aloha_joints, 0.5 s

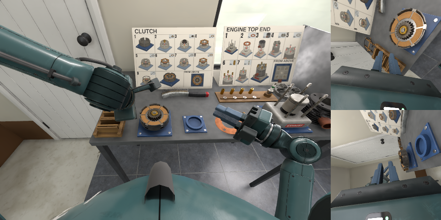R joints -10 5 24 134 87 -71 39, 389 -182 136, 65 76 1, 0 1 -100, 16. L joints 129 26 -123 133 65 -69 29, 430 101 142, 66 4 -75, -75 -11 -66, 18. Torso joints 325. Base. Camera 109 -2 434, 70 -2 -72, -3 -100 0
[2.253, 0.453, -2.153, 2.318, 1.136, -1.210, 0.505, 0.16, -0.177, 0.081, 0.424, 2.337, 1.517, -1.241, 0.673, 0.14, 0.325, 0.000, 0.000, 0.000]

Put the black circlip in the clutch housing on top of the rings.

[2.147, 0.514, -2.149, 1.851, 1.562, -1.195, 0.414, 0.41, -0.176, 0.082, 0.424, 2.339, 1.515, -1.241, 0.677, 0.14, 0.324, 0.000, 0.000, 0.000]
